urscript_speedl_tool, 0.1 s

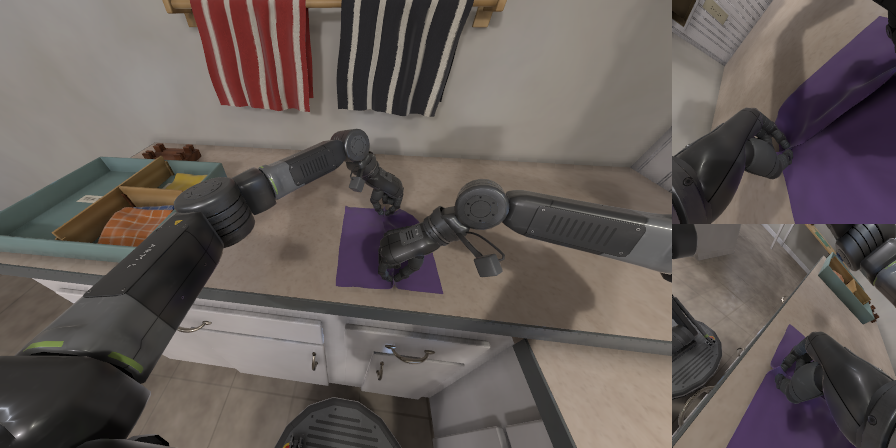R 121 417 268, 1 100 1, -100 1 4, 0, tips 16 40 121, 17 55 123, 6 44 66, -10 41 59, -22 41 53. L 134 417 482, 1 99 11, -100 1 6, 0, tips 16 -40 122, 17 -55 123, 7 -44 66, -10 -41 59, -21 -40 53. Base. Head 8 42. Camera 430, 0 69 72, 100 1 0

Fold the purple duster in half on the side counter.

speedl(in_tool([0.000, 0.000, 0.000, 0.00, 0.00, 0.00]), a=5) # right
rq_move(255) # right
set_thumb([-0.001, -0.012, 0.004]) # right
set_index([0.000, 0.000, 0.000]) # right
set_middle([0.000, 0.000, 0.000]) # right
set_ring([0.000, 0.000, 0.000]) # right
set_little([0.000, 0.000, 0.000]) # right
speedl(in_tool([0.000, 0.000, 0.000, 0.00, 0.00, 0.00]), a=5) # left
rq_move(255) # left
set_thumb([0.000, 0.000, 0.000]) # left
set_index([0.001, -0.011, 0.004]) # left
set_middle([0.000, -0.010, 0.016]) # left
set_ring([0.000, 0.000, 0.000]) # left
set_little([-0.001, 0.001, 0.014]) # left
set_base([0.000, 0.000, 0.00])
set_head([0.00, 0.00])
